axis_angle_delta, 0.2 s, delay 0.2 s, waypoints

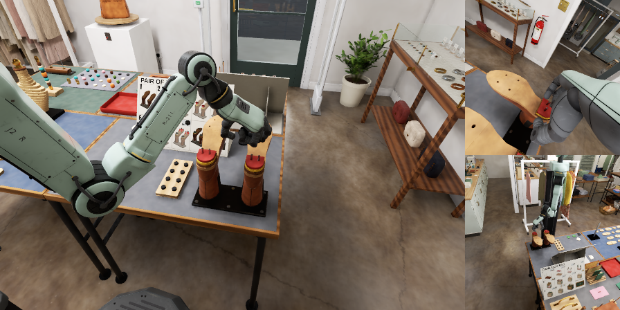R 472 -316 268, 17 10 -98, 17 -98 -7, 33, tips 21 20 133, 21 92 134, 8 53 88, -13 48 79. Base. Camera -103 -450 714, 73 21 -65, 29 -96 1

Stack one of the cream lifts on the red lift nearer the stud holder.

position: 3.5 9.4 2.0; rotation: -0.11 0.18 0.98 11.4; gripper: 3.4; thumb: 0.0 0.0 0.0; index: 0.0 0.0 0.1; middle: 0.0 0.0 0.1; ring: 0.0 0.0 0.1
base: -0.1 0.0 0.0
